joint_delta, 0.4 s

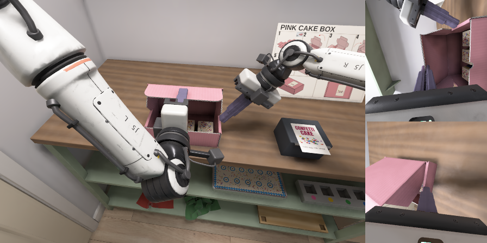R joints 93 42 -100 79 -61 62 -145, 557 -140 941, 6 51 -86, -9 -85 -51, 0. L joints 117 -6 -136 123 21 -97 56, 527 -1 1062, 99 -11 -8, -8 1 -100, 2. Torso joints 372. Base. Head 0 46. Camera 149 0 1342, 70 0 -72, 0 -100 0

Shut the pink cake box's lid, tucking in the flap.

R497495495496496500501500 L452472467463446430516540 T499 B500500500
